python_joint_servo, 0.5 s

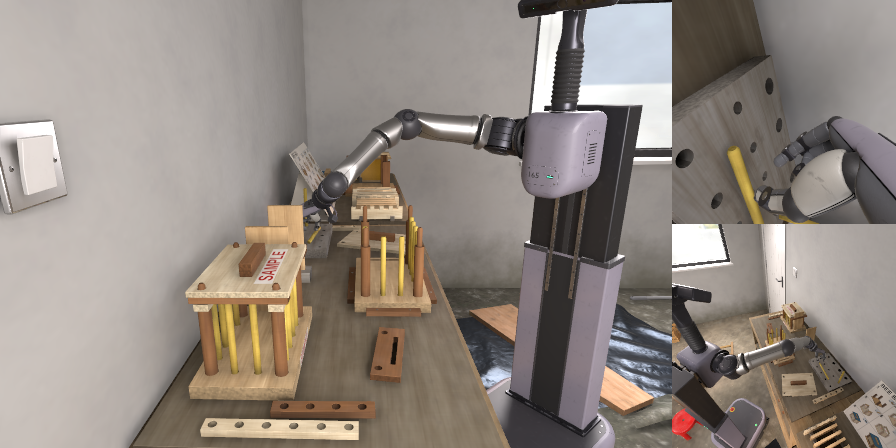R joints 108 46 27 63 73 59 -116, 530 -513 89, -38 -38 -84, 70 -71 0, 13, tips 13 21 104, 13 57 105, 5 36 62, -8 34 55. Torso joints 807. Base. Camera 1242 582 483, -57 -77 -28, -80 60 -2
arm.servo_j([1.883, 0.798, 0.469, 1.107, 1.267, 1.037, -2.016])
arm.gripper.move(0.013)
arm.move_thumb(0.013, 0.021, 0.104)
arm.move_index(0.013, 0.057, 0.105)
arm.move_middle(0.005, 0.036, 0.062)
arm.move_ring(-0.008, 0.034, 0.055)
torso.move(0.807)
base.move(0.000, 0.000, 0.000)

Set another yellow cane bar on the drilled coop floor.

arm.servo_j([1.773, 0.666, 0.475, 0.955, 1.323, 1.143, -2.083])
arm.gripper.move(0.012)
arm.move_thumb(0.013, 0.022, 0.104)
arm.move_index(0.013, 0.056, 0.105)
arm.move_middle(0.005, 0.037, 0.062)
arm.move_ring(-0.008, 0.034, 0.056)
